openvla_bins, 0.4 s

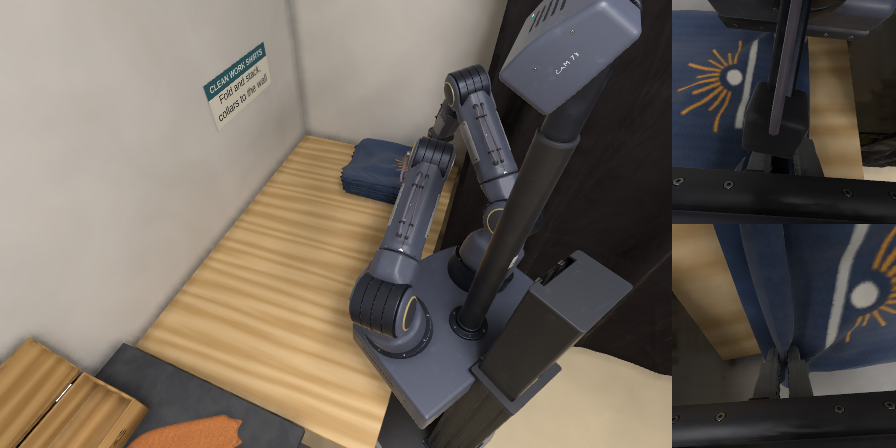R 376 -254 1411, 12 20 97, -92 -35 18, 7. L 326 -162 1332, 21 -3 98, 92 35 -18, 17. Base. Camera 980, -5 -67 -74

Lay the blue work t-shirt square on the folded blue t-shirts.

128 128 128 128 128 128 57 128 128 128 128 128 129 58 128 128 128
